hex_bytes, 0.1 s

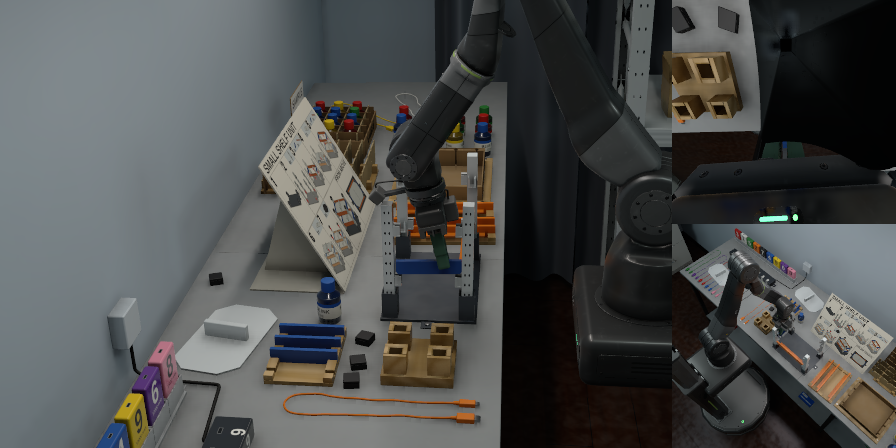R 148 811 1574, 20 98 -3, 9 1 100, 7. Base. Camera 936, -2 42 91, 100 5 0

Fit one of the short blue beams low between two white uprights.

81281881F814807844FFC800800800
